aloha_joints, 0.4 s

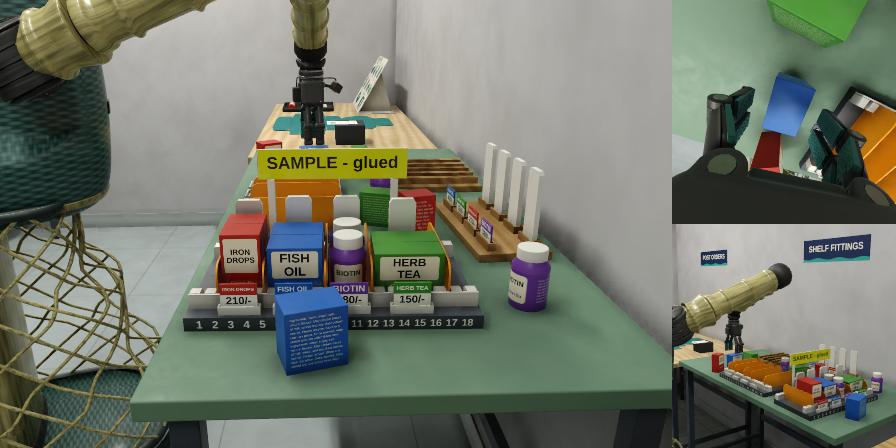R joints 116 24 59 106 -71 -65 -96, 690 6 107, 0 0 -100, -22 -98 0, 81. Torso joints 604. Base. Camera 222 -1395 384, 33 88 -33, 93 -36 -1
[2.018, 0.417, 1.029, 1.851, -1.241, -1.143, -1.674, 0.72, 0.604, 0.000, 0.000, 0.000]

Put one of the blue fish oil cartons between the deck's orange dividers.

[1.986, 0.416, 1.012, 1.847, -1.275, -1.118, -1.656, 0.72, 0.603, 0.000, 0.000, 0.000]
